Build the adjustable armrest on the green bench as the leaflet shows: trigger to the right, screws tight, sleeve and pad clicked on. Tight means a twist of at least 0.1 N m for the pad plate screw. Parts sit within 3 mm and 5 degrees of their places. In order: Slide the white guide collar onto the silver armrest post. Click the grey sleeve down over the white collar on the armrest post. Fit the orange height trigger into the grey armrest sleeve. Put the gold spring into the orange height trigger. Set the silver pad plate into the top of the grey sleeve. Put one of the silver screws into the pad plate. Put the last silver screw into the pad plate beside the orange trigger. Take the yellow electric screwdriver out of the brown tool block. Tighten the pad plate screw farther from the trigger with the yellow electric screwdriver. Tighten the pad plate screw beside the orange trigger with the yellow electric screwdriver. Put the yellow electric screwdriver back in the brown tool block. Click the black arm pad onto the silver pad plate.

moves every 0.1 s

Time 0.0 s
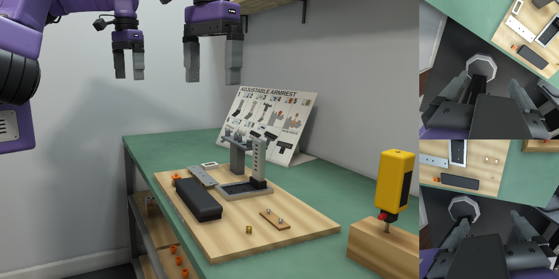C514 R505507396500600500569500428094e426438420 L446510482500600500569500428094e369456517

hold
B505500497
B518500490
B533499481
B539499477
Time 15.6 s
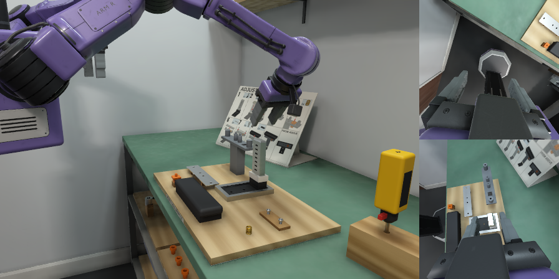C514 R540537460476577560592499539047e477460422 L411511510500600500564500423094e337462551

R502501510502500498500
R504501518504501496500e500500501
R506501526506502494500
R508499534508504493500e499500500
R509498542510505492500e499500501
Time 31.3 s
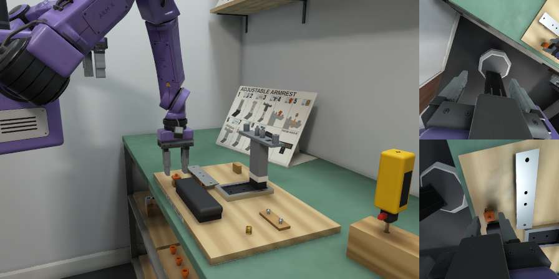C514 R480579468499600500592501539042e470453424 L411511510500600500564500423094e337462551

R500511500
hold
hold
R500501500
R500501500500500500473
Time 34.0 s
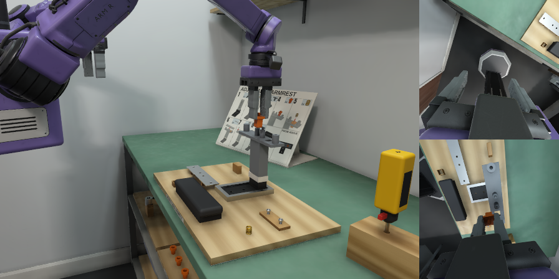C514 R539534453498600500592501539023e480455397 L411511510500600500564500423094e337462551

R529524492
R512523497
hold
R500504500
hold
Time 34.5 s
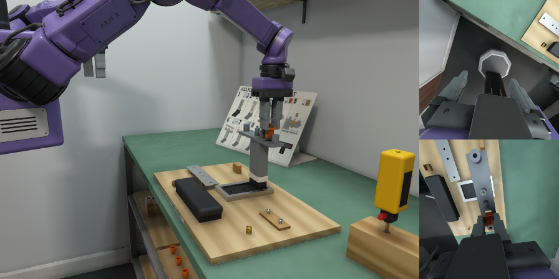C514 R544541451499600500592501539023e483460399 L410511510500600500564500423094e337462551

hold
hold
R499502499
R498504499500499500500
R498506499
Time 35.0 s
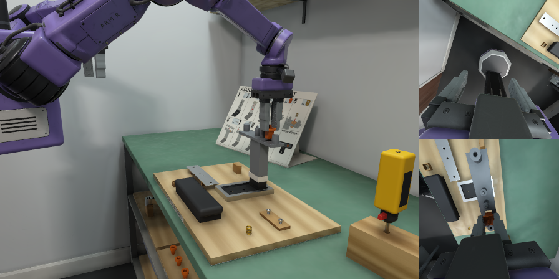C514 R543541451499600500592501539023e484460399 L411511510500600500564500423094e337462551

R499507499
R500510499e504505499
R500512500e504506499
R500513500e504506500
R499513500e503505501
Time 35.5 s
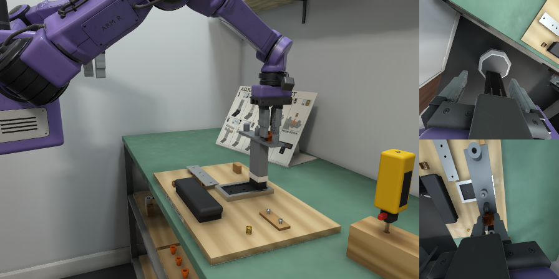C514 R543546451499600500592501539023e485462399 L411511510500600500564500423094e337462551

R500510499e503503501
R500506500e502502501
Re501501500
hold
hold
R500500500500500500516
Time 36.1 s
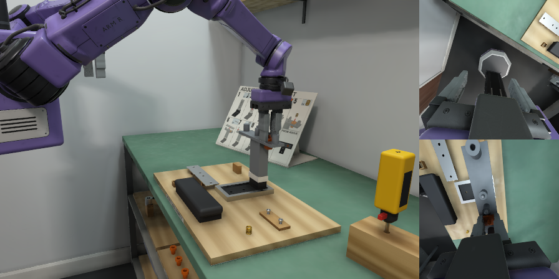C514 R543548451499600500592501539023e485463399 L411511510500600500564500423094e337462551

hold
hold
hold
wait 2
R500489500
R499476498
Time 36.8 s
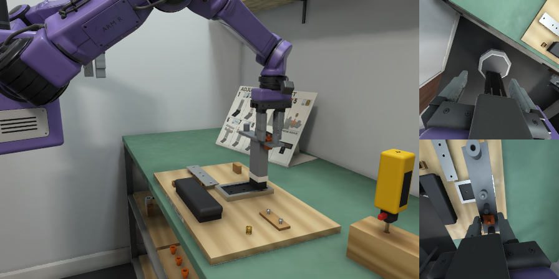C514 R543547451499600500592501539039e485462399 L411511510500600500564500423094e337462551

R496463489
R491462477
R486480462
R482504451499501500488
R480526446
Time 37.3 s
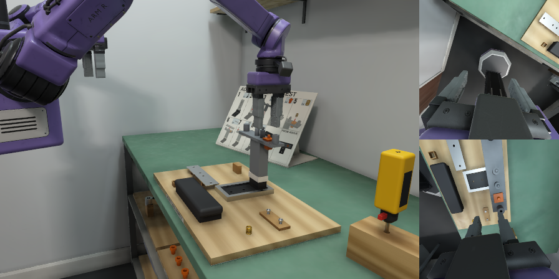C514 R539538438500600500592500539027e480456388 L410511510500600500564500423094e337462551

R480537446e492504454
R480543448
R480545450
R481546452
R482548454
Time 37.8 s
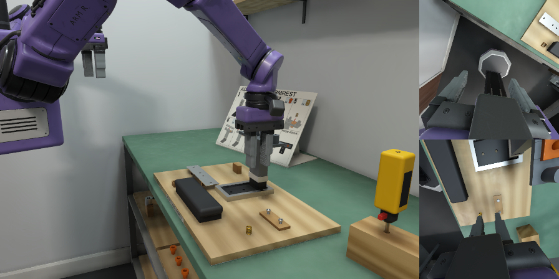C514 R531557416500600500592500539027e476458370 L411511510500600500564500423094e337462551

R483550457
R485552461e502510489
R488548470e506510497
R492541480
R496526490
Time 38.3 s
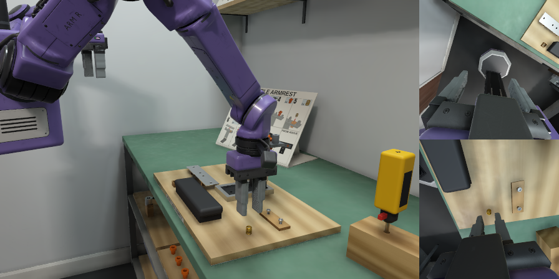C514 R525577403499600499592501539027e478463365 L411511510500600500564500423094e337462551

hold
R500503498
hold
hold
hold
R500508501501501500500
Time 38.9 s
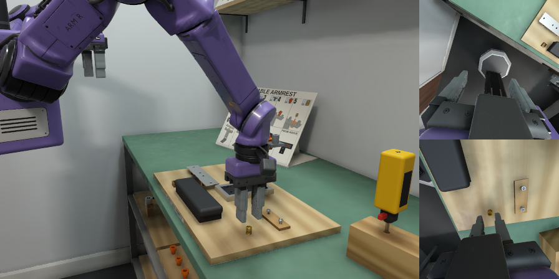C514 R525579402500600499592501539027e479465365 L411511510500600500564500423094e337462551

R501515502
R501520501
R501519501
R500514500
R499508501
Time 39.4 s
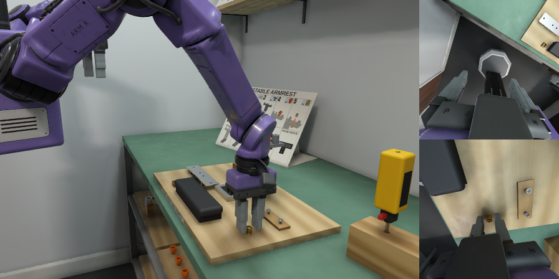C514 R525586402499600500593501538027e482469366 L411511510500600500564500423094e337462551

hold
R499501500
hold
R500500499500500500482
hold
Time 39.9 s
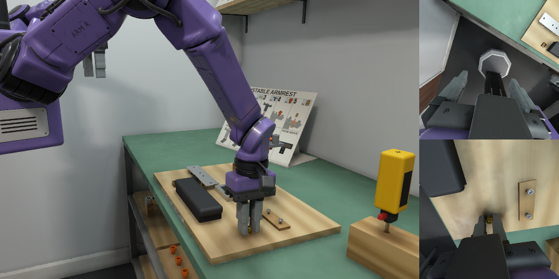C514 R525586402500600500593500538012e482469366 L411511510500600500564500423094e337462551

R500500500
hold
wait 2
R500492500
R501483501
R502470505
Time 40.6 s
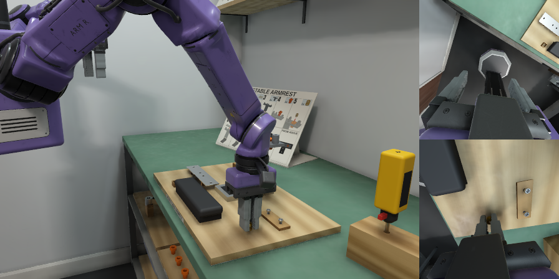C514 R526583402500600500593500538012e481468366 L411511510500600500564500423094e337462551

R504461511
R507454520e489482502
R510450528
R512450535
R514451538
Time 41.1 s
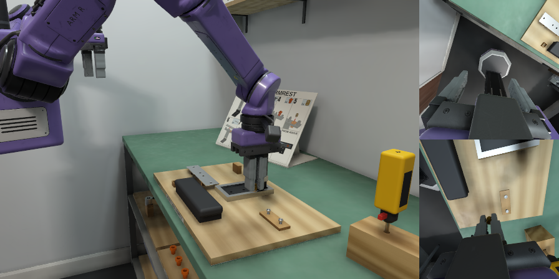C514 R529563413500600500593500538012e477460368 L411511510500600500564500423094e337462551

R515453541
R515455543
R515456544
R516457545
R516458546
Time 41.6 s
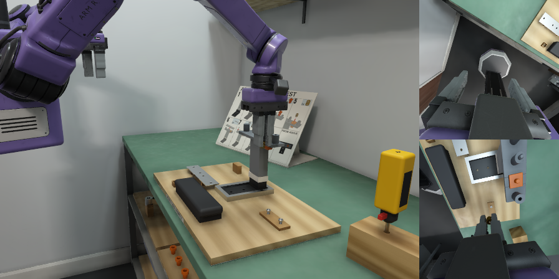C514 R536544431500600500593501538012e478455380 L411511510500600500564500423094e337462551

R517462548
R518474550
R517489549
R513508537
R508520522
